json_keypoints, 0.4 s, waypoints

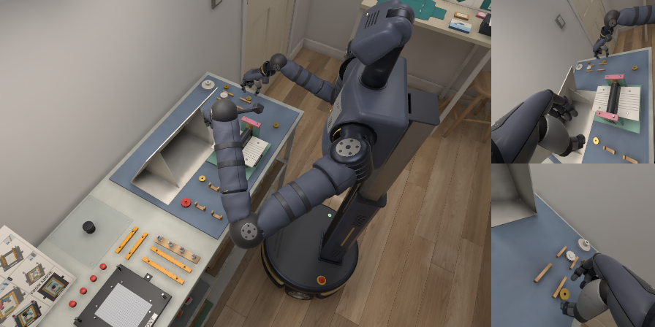R 473 -355 82, 3 1 -100, 99 -11 3, 24, tips 15 20 124, 15 73 125, 6 43 75, -10 40 66, -22 39 60. L 461 120 342, 0 0 -100, -50 87 0, 34, tips 15 -23 125, 21 -72 125, 4 -71 126, -12 -72 122, -27 -74 109. Base. Camera 234 812 1194, 12 -56 -82, -97 -25 4
{"right": {"points": [469.0, -356.2, 202.1, 451.0, -352.7, 81.5, 494.4, -357.7, 82.8], "thumb": [15.1, 19.7, 124.4], "index": [15.3, 73.5, 125.3], "middle": [6.1, 43.3, 74.7], "ring": [-10.3, 39.8, 66.0], "little": [-21.6, 38.7, 59.5]}, "left": {"points": [460.7, 120.1, 461.9, 447.4, 143.3, 341.9, 474.1, 96.9, 341.9], "thumb": [15.3, -23.0, 124.9], "index": [21.3, -71.6, 125.3], "middle": [3.8, -71.3, 125.6], "ring": [-12.3, -72.1, 121.8], "little": [-27.3, -74.0, 109.5]}, "base": [0.0, 0.0, 0.000]}

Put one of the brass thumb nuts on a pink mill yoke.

{"right": {"points": [480.1, -372.8, 172.4, 458.6, -368.3, 52.4, 501.2, -378.1, 52.3], "thumb": [15.1, 19.8, 124.4], "index": [15.2, 73.6, 125.2], "middle": [6.1, 43.2, 74.7], "ring": [-10.4, 40.0, 66.1], "little": [-21.4, 38.6, 59.5]}, "left": {"points": [460.9, 120.1, 461.8, 447.4, 143.6, 341.8, 474.3, 96.7, 341.8], "thumb": [15.4, -23.2, 124.9], "middle": [3.8, -72.0, 125.6], "ring": [-12.3, -72.0, 121.8], "little": [-27.3, -73.8, 109.5]}}
